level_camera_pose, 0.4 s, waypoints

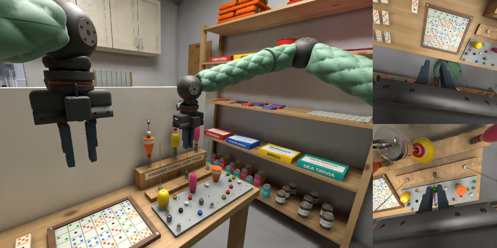R 12 238 623, 0 100 0, 77 0 64, 12. L -189 144 300, 0 100 0, 77 0 63, 24. Camera 401, 1 25 97, 100 -3 0
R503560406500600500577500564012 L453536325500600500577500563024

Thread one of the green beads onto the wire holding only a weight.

R503559406500600500577500563022
